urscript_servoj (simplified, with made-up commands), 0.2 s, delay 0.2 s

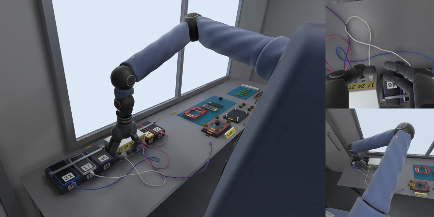R joints 101 21 -114 116 -68 -3 104, 638 -9 113, 6 0 -100, 18 98 1, 16, tips 0 -20 158, 15 18 160, -15 19 160. Torso joints 745. Base. Camera 39 438 707, 59 -68 -44, -74 -67 4
servoj([1.7556, 0.3636, -1.9854, 2.0274, -1.1863, -0.0548, 1.8099])
rq_move(228)
set_thumb([0.000, -0.020, 0.158])
set_index([0.015, 0.018, 0.160])
set_middle([-0.015, 0.019, 0.160])
set_torso([0.745])
set_base([0.000, 0.000, 0.0000])

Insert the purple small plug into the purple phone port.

servoj([1.7771, 0.5303, -2.0277, 2.1628, -1.1953, -0.0973, 1.8879])
set_base([0.000, 0.000, -0.0003])
